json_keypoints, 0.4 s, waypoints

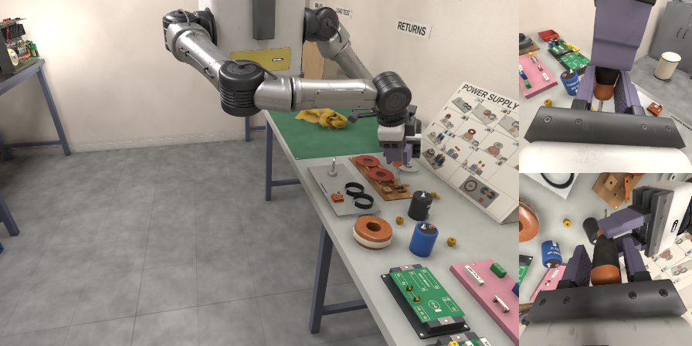R 532 189 1048, -7 42 -91, -63 69 36, 46. L 522 211 1016, 61 -79 -1, -78 -60 -21, 29. Base. Camera 1089 -418 1429, -79 32 -52, 38 93 0
{"right": {"points": [540.4, 138.9, 1157.2, 552.8, 166.2, 1036.4, 511.1, 211.6, 1060.5]}, "left": {"points": [448.7, 306.5, 1016.5, 502.8, 196.8, 1010.6, 541.0, 226.2, 1020.9]}, "base": [0.0, 0.0, 0.000]}

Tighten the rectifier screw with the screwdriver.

{"right": {"points": [540.4, 138.9, 1157.2, 540.2, 179.9, 1043.7, 523.7, 197.9, 1053.2]}, "left": {"points": [448.8, 306.5, 1016.6, 508.8, 201.3, 1012.4, 535.2, 221.6, 1019.5]}, "base": [-0.1, 0.0, 0.000]}
